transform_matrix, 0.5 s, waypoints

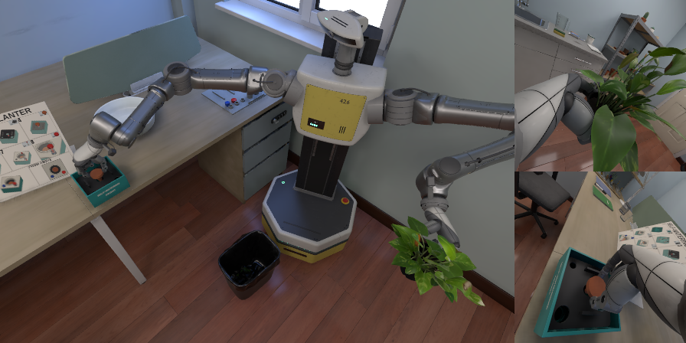R 600 -780 835, -10 -10 -99, 72 -70 0, 26, tips 14 20 134, 17 76 136, 7 49 67, -11 46 60. L 619 334 982, 78 -45 -43, -50 -87 0, 71, tips 12 -9 134, 25 -99 137, 8 -92 135, -11 -47 60. Base. Camera 1065 53 1681, -62 -23 -75, -36 93 1
right matrix: 0.690 0.717 -0.098 0.600 0.710 -0.697 -0.100 -0.780 -0.140 -0.001 -0.990 0.835; gripper: 0.026; thumb: 0.014 0.020 0.134; index: 0.017 0.076 0.136; middle: 0.007 0.049 0.067; ring: -0.011 0.046 0.060
left matrix: 0.377 -0.497 0.781 0.619 -0.216 -0.867 -0.448 0.334 0.901 0.001 -0.434 0.982; gripper: 0.071; thumb: 0.012 -0.009 0.134; index: 0.025 -0.099 0.137; middle: 0.008 -0.092 0.135; ring: -0.011 -0.047 0.060
base: 0.000 0.000 0.000

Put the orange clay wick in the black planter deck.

right matrix: 0.690 0.717 -0.097 0.601 0.710 -0.697 -0.100 -0.781 -0.140 0.000 -0.990 0.826; gripper: 0.011; thumb: 0.014 0.034 0.131; index: 0.018 0.062 0.133; middle: 0.007 0.048 0.068; ring: -0.011 0.045 0.061
left matrix: 0.376 -0.497 0.782 0.619 -0.216 -0.868 -0.448 0.334 0.901 -0.001 -0.434 0.982; gripper: 0.056; thumb: 0.009 -0.025 0.133; index: 0.025 -0.100 0.137; middle: 0.008 -0.078 0.132
